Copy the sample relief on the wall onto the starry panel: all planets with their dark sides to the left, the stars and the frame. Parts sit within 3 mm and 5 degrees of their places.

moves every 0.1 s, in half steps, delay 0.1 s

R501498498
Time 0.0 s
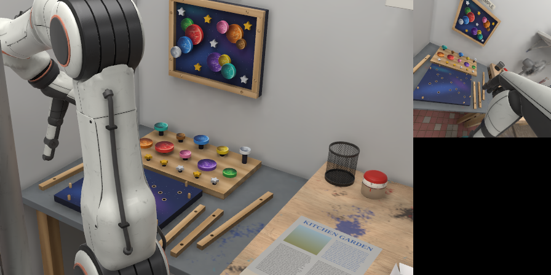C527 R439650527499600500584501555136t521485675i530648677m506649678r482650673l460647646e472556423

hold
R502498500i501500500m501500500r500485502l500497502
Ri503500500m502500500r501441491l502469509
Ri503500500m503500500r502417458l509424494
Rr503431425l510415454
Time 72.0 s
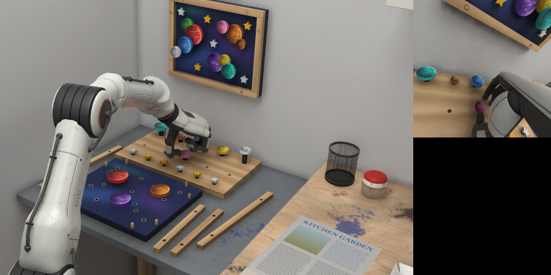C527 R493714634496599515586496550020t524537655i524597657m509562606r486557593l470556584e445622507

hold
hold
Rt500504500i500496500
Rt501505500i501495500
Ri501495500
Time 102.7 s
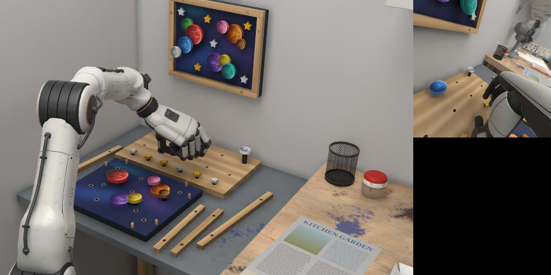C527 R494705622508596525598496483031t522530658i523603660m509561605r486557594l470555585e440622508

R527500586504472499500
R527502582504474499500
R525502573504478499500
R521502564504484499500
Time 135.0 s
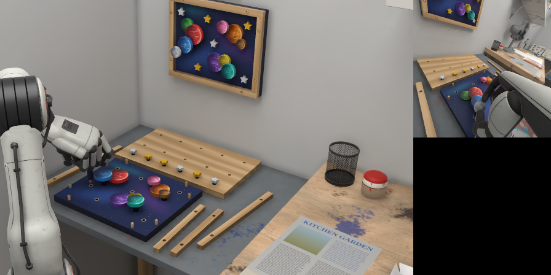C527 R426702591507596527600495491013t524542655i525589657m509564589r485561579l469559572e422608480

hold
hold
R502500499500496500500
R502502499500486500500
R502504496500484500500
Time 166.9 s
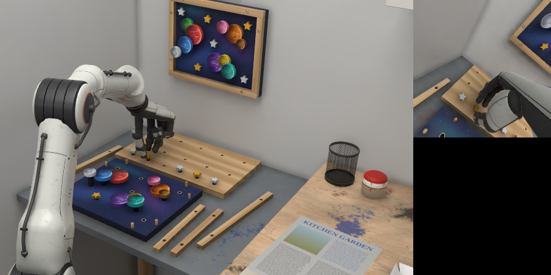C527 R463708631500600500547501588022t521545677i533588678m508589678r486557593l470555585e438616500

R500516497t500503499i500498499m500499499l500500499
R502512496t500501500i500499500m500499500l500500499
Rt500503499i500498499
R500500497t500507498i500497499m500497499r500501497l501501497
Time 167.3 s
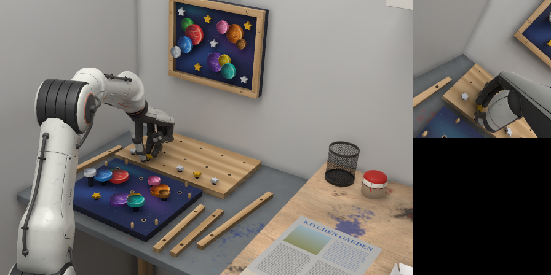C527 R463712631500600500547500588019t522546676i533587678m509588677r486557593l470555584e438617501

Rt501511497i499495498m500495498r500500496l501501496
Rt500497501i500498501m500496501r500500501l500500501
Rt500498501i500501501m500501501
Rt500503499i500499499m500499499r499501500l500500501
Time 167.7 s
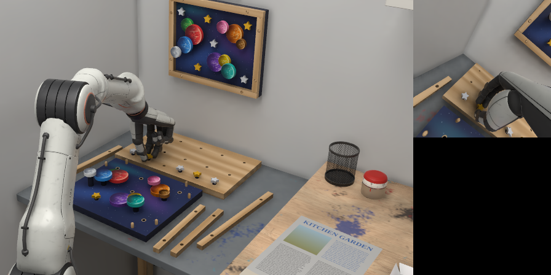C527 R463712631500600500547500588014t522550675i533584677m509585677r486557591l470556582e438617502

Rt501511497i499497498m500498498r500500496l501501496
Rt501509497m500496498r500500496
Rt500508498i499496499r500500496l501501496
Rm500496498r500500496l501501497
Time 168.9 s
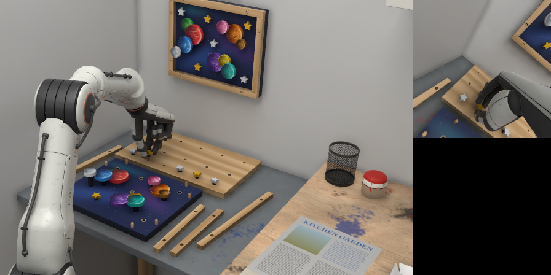C527 R463708631500600500547500588013t522551675i533584677m509585677r486559581l469559573e438616501

R497488458
R494490430500502500500
R491492408500506500500
R490496404500508500500
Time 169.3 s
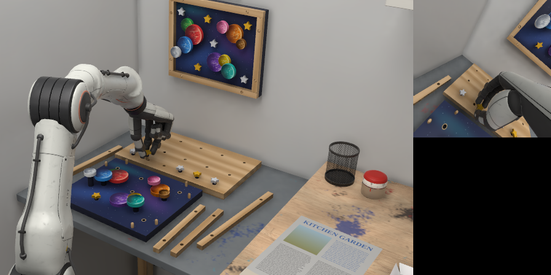C527 R463706623500600500548500588012t522551676i534584677m509585677r486560580l469559572e437612493

R490502414497508500500
R493506436496506501500
R496510461496504501500
R499510481
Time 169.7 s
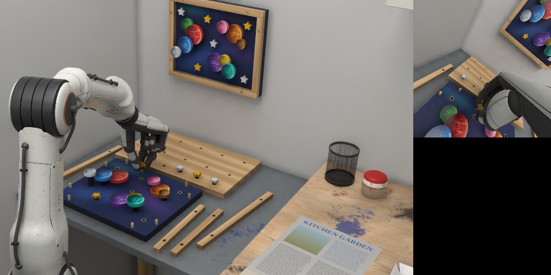C527 R461706605500600501553499585012t522551676i534584677m509585677r486560580l469559572e435607477

R500506493
hold
hold
R500498497500502500500
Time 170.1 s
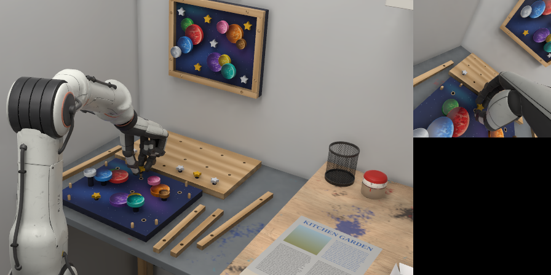C527 R461708603500600500553500585012t522551676i534584677m509585677r486560580l469559572e435607477

R500500497
R500502500500502500500
R500504500
R500504497
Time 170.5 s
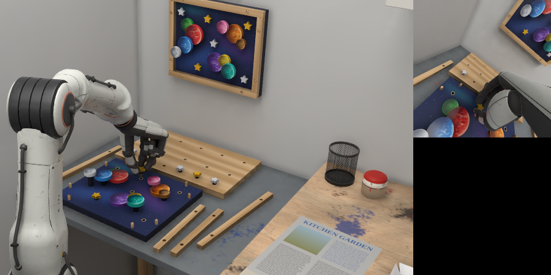C527 R461708603500600499554500584012t522551676i534584677m509585677r486560580l469559572e435607477

R500504497
R502504499
R500504497
R500504497
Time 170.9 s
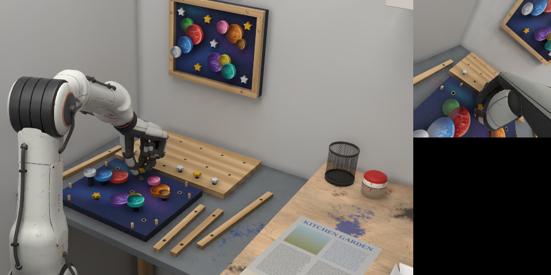C527 R461709604500600499554501584012t522551676i534584677m509585677r486560580l469559572e435607478

R500504497
R500506497
R500508497
R502508499
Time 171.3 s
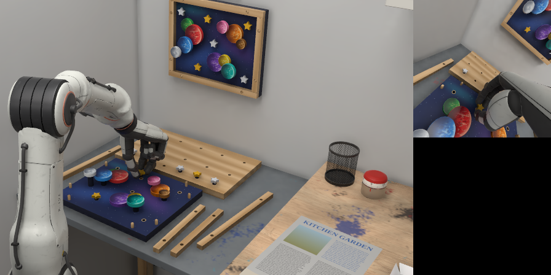C527 R461711603500600499554501584012t522551676i534584677m509585677r486560580l469559572e435607478

R502506499
R500504497
hold
hold
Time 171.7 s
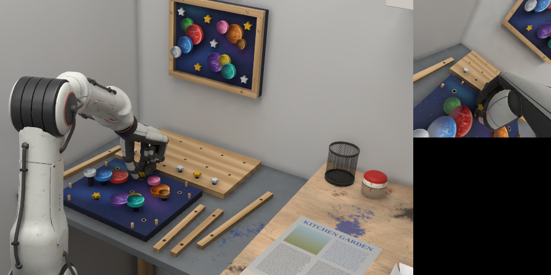C527 R461712604500600499554501584012t522551676i534584677m509585677r486560580l469559572e435607479

hold
Rt500504499i500498500m500498500
Rt500500499i500499500m500499500
R500496497t500499500i500501500m500501500
Rt500499500i500502500m500502500
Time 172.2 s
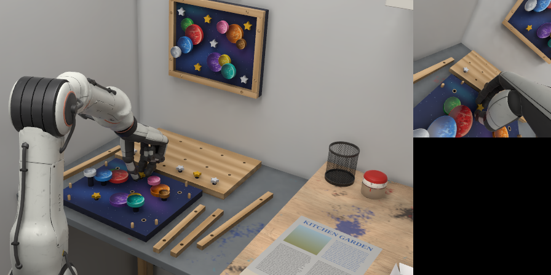C527 R461712603500600499554500584014t522549676i534584678m509585678r486560580l469559572e435607479

Rt500498500i500503500m500503500
hold
Rt500498500r500499501l500499501
Rt500497501i500501500m500501500r500499502l501497504
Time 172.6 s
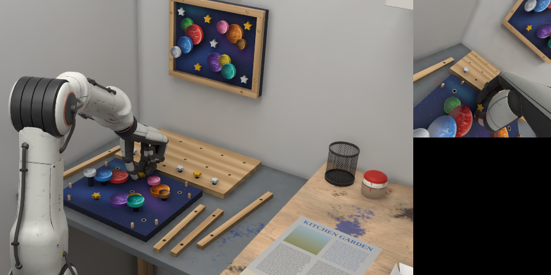C527 R461712603500600499554501584019t522547676i534587678m509588678r486560580l469559572e435607479

R500496500t500497501i500502500r500498509l501497508
R500490500m500501500r500498507l501498506
R500482497t500498500r500499504l500500503
R500476497r500500503l500500502
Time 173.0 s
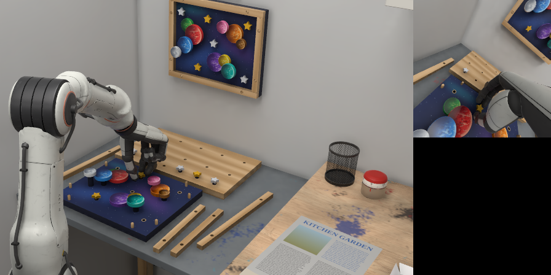C527 R461711603500600499554501584024t521544676i534589678m509589678r486557588l469556580e435607478

R512472499502504499500r500500503l501499503
R530470498500510500500l501499504
R550470498500518500500t500501500i500501500r500500504
R560474499500528500500t500505499i499499500m500498499r500500501l500501501
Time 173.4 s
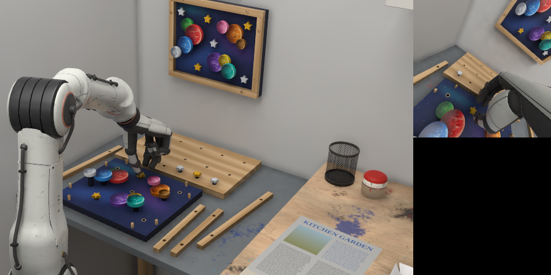C527 R465705603500600500559500581025t521543676i534589678m509589678r486557591l470555583e435607477

R560482499500534500500t500501500i500501500m499500500r500500502l500501501
R556490499502538499500t500504499i500498500m500498500r500500499l500501499
R550494498500538497500t501507498i500496499m500496499r500500496l501501496
R546498499499536498500t501510497i499495499m500495498
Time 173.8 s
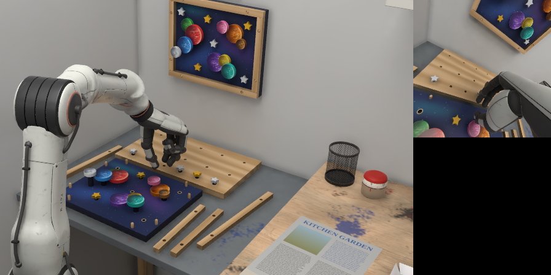C527 R477702604499600501577500563020t522547676i534589678m509588677r486557592l470556584e436608480

R549500500499534498500t500496501i500502500m500501500r500500503l500499502
R555504498499534498500t499497501i500501501m500501501r500500503l500499502
R559504500500530497500t499492502i501502501m500503502r499500503l500500503
R559506500500524497500r499500501l500500501
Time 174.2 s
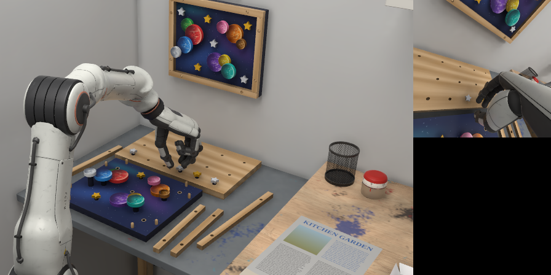C527 R488703604499600500591501542018t522548675i533588678m509587677r486557593l470555583e439610487

R550506498499516498500t500497501r500500501
R536504496499508498500
R520500498500504497500
hold
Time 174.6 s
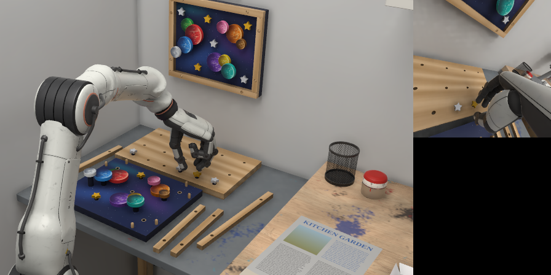C527 R498704604499600500595501532022t521545676i534588678m509588678r486557593l469555584e442612492

hold
R499500498500500500500
hold
hold
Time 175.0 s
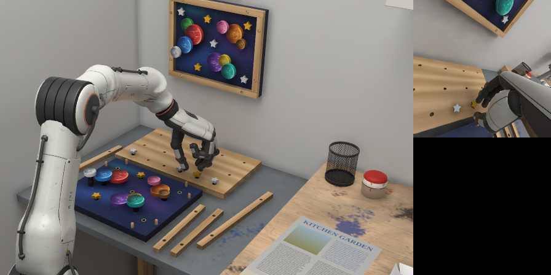C527 R498704604500600500595500531022t521545676i534588678m509588678r486557593l469555584e442613492

R505502504
R510508510
R513518515
R513522515
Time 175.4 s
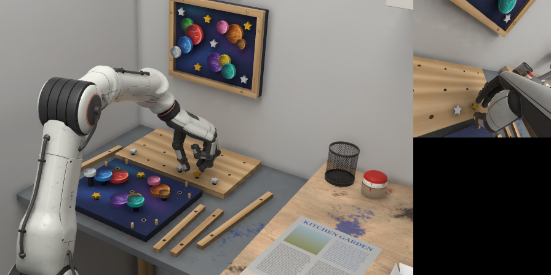C527 R500706606500600500595500531022t521545676i534588678m509588678r486557593l469555584e443614494

R509524509
R504520502t500502500i500499500m500499500
R500516497t500503500i499499500
R500512497t500501500i500499500
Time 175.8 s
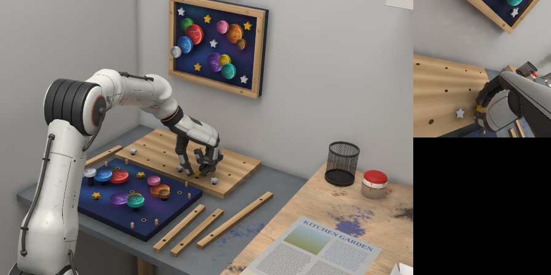C527 R501711608500600500595500531020t521546676i534587678m509587678r486557593l469555584e444616498

R499506498
hold
hold
Rt500502500i500498500m500497500
